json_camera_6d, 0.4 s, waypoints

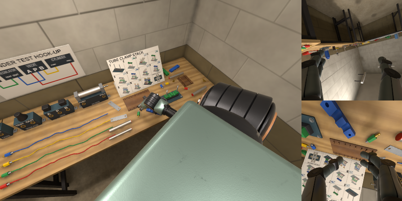R -38 18 863, -21 6 98, -76 62 -20, 42, tips 0 -30 146, 12 29 147, -12 29 147. L -525 625 400, -95 25 18, 1 60 -80, 126, tips 0 75 145, 12 -74 147, -12 -74 147. Base. Head -47 54. Camera 824, 0 -59 -81
{"right": {"position": [-0.038, 0.018, 0.863], "rotation": [0.620, 0.780, 0.086, -0.757, 0.624, -0.195], "gripper": 0.042, "thumb": [0.000, -0.030, 0.146], "index": [0.012, 0.029, 0.147], "middle": [-0.012, 0.029, 0.147]}, "left": {"position": [-0.525, 0.625, 0.400], "rotation": [0.309, 0.762, 0.570, 0.008, 0.597, -0.802], "gripper": 0.126, "thumb": [0.000, 0.075, 0.145], "index": [0.012, -0.074, 0.147], "middle": [-0.012, -0.074, 0.147]}, "base": [0.000, 0.000, 0.000], "head": [-0.824, 0.943]}

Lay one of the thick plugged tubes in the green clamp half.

{"right": {"position": [-0.094, 0.050, 0.846], "rotation": [0.940, 0.340, -0.001, -0.321, 0.887, -0.331], "gripper": 0.041, "thumb": [0.000, -0.030, 0.146], "index": [0.012, 0.028, 0.147], "middle": [-0.012, 0.028, 0.147]}, "left": {"position": [-0.526, 0.624, 0.400], "rotation": [0.308, 0.762, 0.570, 0.008, 0.597, -0.802], "gripper": 0.126, "thumb": [0.000, 0.075, 0.145], "index": [0.012, -0.074, 0.147], "middle": [-0.012, -0.074, 0.147]}, "base": [0.000, 0.000, 0.000], "head": [-0.824, 0.943]}
